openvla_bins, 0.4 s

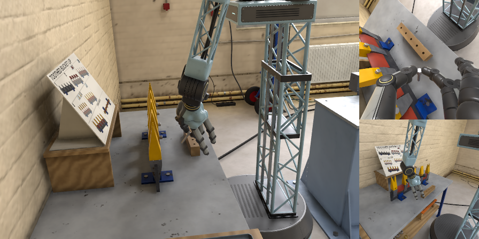R 40 47 1274, -2 56 83, 76 55 -35, 8, tips 0 -16 175, 30 95 176, 0 15 177, -30 107 171. Camera 660, -4 -93 -37

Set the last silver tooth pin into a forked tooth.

122 130 95 85 141 166 0 128 128 128 128 128 128 128 128 128 128 128 128
